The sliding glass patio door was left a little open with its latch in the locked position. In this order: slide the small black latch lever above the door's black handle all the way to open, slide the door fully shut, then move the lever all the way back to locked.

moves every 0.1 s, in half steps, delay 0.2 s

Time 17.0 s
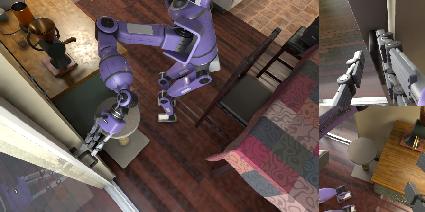C563 R478629506471565430415517550128e493652604 L454692303445551434423500564028e460651423

L501416476502500499500
L484432469
L477464472
L481492480
L491516489
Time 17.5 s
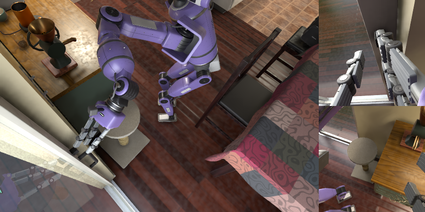C563 R478629505471565430415516550128e492652604 L454672297446553435423500564028e464640419

L497528497
L500536500
L500542500e496512498
L500544500502500499500e494516499
L500542500e495518497
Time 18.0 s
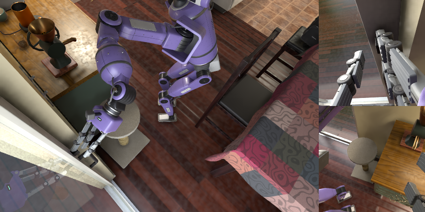C563 R478629506471565430415516550128e492652604 L452679296446552434423500564028e463644418

L500540500
L500542500
L503544500
hold
hold
